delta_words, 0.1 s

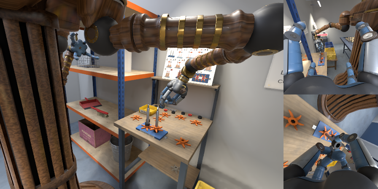R 159 285 745, -44 90 3, -58 -31 75, 0, tips 0 22 146, 32 -1 179, -1 32 179, 27 1 109. L -407 -54 999, 73 -4 -69, -53 -67 -52, 195, tips 0 110 179, 110 0 179, 0 -110 179, -110 0 179. Base. Camera 495, 1 28 96, 100 -4 0

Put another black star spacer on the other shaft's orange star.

R left 15 up 7 away 20 cw 3t500503496i495504498m503495498r499499504 L away 1 B500500500
